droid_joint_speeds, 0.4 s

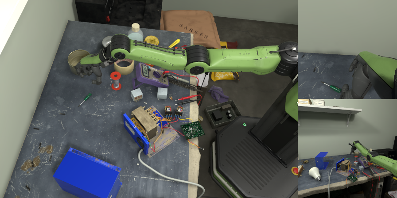R joints 80 39 28 -70 41, 669 -617 840, 32 12 -94, 34 -94 -1, 24, tips 16 20 108, 16 74 108, 6 43 74, -10 40 66. Torso joints 423. Camera 946 13 1737, -38 -39 -84, -77 64 5

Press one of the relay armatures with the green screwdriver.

[-0.01, 0.00, 0.02, -0.01, 0.01, 0.82, 0.001, 0.003, -0.003, 0.002, -0.009, 0.000, 0.000, 0.000, 0.004, 0.000, 0.000, 0.000, -0.009]
